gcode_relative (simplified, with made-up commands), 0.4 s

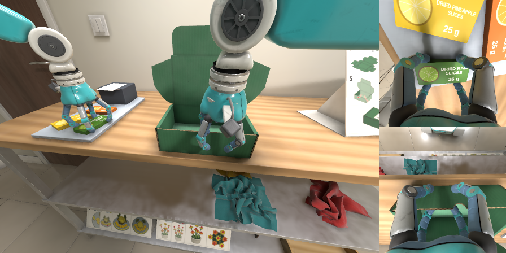R 406 5 54, 14 2 -99, 65 76 10, 49, tips 0 -31 123, 31 0 123, 0 31 123, -31 0 123. L 455 407 26, 6 1 -100, 77 63 5, 73, tips 0 42 123, 41 0 123, 0 -44 123, -43 0 123. Base. Head 12 32. Camera 164 18 234, 83 18 -53, 21 -98 0

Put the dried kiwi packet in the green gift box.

T1 G91 G1 X0.0 Y0.0 Z0.0 A0.0 B0.0 C0.0 S64.0
T2 G91 G1 X0.6 Y-0.3 Z8.0 A0.0 B0.0 C0.0 S57.4
